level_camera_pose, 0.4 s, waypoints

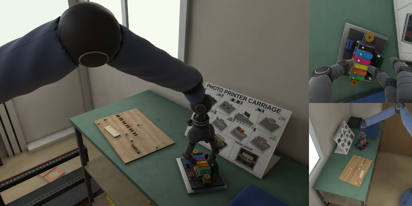R 185 655 734, 8 100 2, 92 -9 38, 67, tips 0 -29 176, 15 90 178, -15 30 181. Base. Camera 736, 0 47 88, 100 1 0
R546664433508600502592491538067t500500500i500500500m500500500 B500500500

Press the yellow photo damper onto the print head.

R546664433508600501592492539089t500484501m500509499
